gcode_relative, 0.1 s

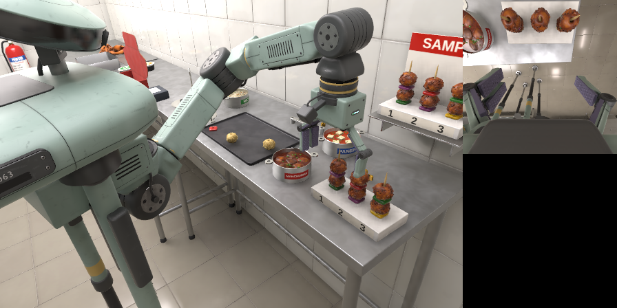R 465 -357 179, 0 0 -100, -33 -94 -1, 120. Base. Camera -48 -569 536, 62 59 -52, 64 -76 -10

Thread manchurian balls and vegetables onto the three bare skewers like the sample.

M2
